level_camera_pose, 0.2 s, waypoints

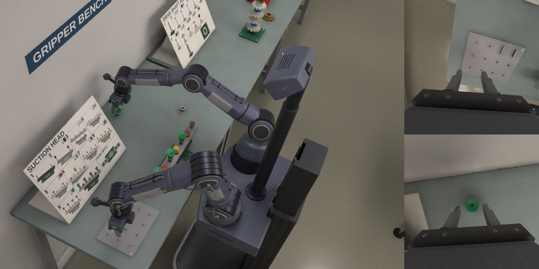R -216 1514 1349, -17 98 9, 46 0 89, 52. L -122 1437 708, 0 100 0, 27 0 96, 45. Base. Camera 1571, 9 77 63, 99 -12 0
R446878587483598509546500589052 L470859427500600500527500596045 B500500500

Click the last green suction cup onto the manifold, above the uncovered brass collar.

R446878587482598510546500589052
